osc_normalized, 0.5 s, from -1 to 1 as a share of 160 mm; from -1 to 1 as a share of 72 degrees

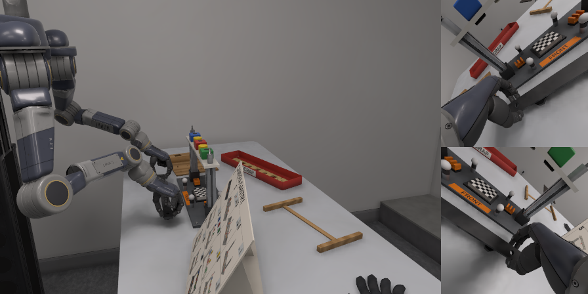R 410 -84 800, 0 -1 -100, 100 0 0, 25, tips 15 25 124, 24 65 126, 6 65 125, -10 41 57, -21 40 52. L 416 265 801, 0 0 -100, -100 2 0, 25, tips 15 -25 124, 24 -64 125, 6 -64 125, -10 -41 57, -21 -41 53. Base. Camera 338 -1142 1340, 23 93 -29, 97 -24 -2

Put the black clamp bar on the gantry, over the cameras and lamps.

[0.128, 0.001, 0.500, 0.000, 0.000, 0.000, 0.78, 0.000, 0.000, 0.000, 0.000, 0.000, 0.000, 0.000, 0.000, 0.000, 0.002, 0.011, -0.002, -0.003, 0.007, -0.007, 0.122, 0.000, 0.501, 0.000, 0.000, 0.000, 0.79, 0.000, 0.000, 0.000, 0.000, 0.000, 0.000, 0.000, 0.000, 0.000, -0.006, -0.004, -0.002, 0.000, 0.000, 0.000, 0.000, 0.000, 0.000]
